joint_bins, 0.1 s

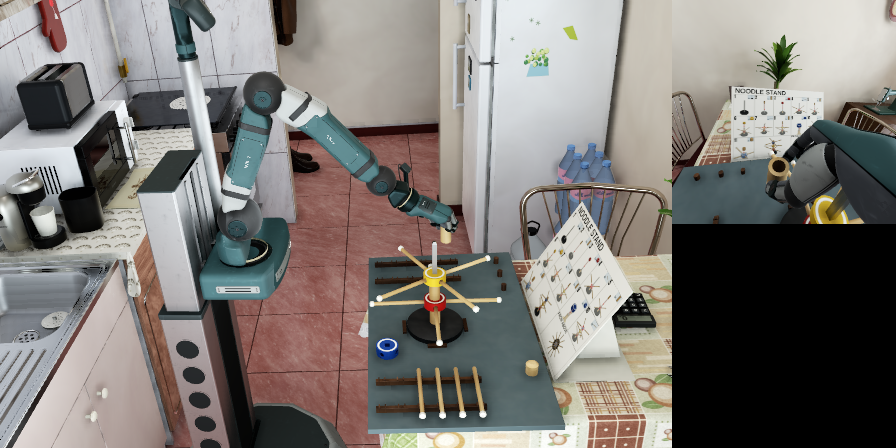R joints -6 12 128 -7 46, 580 91 273, 26 46 -85, 88 -48 0, 12, tips 15 28 124, 15 65 125, 7 44 63. Torso joints 637. Base. Camera 531 -1474 1192, -13 86 -50, 99 11 -8

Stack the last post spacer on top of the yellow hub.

136 117 131 135 129 0 128 128 128 128 128 128 128 128 128 128 128 128 128
